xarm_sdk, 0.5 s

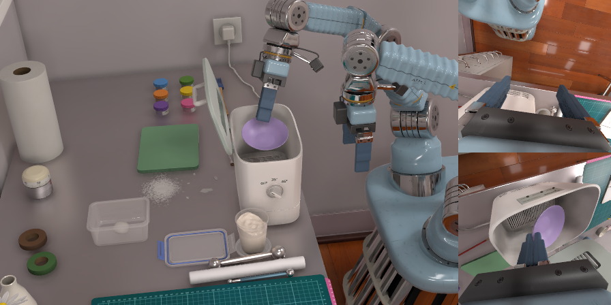R 522 123 933, 30 36 -89, 1 93 38, 5. L 349 259 908, 0 0 -100, 0 100 0, 94. Camera 668 1432 1719, -4 -83 -55, -99 9 -6
right.set_servo_cartesian([521.5, 123.0, 933.4, 157.0, 16.0, 172.9])
right.set_gripper_position(41)
left.set_servo_cartesian([349.4, 258.6, 908.1, -180.0, -0.1, 180.0])
left.set_gripper_position(850)

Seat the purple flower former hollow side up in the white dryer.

right.set_servo_cartesian([524.2, 144.4, 873.0, 168.1, 14.8, 176.7])
right.set_gripper_position(39)
left.set_servo_cartesian([349.3, 258.5, 908.1, -180.0, -0.1, 180.0])
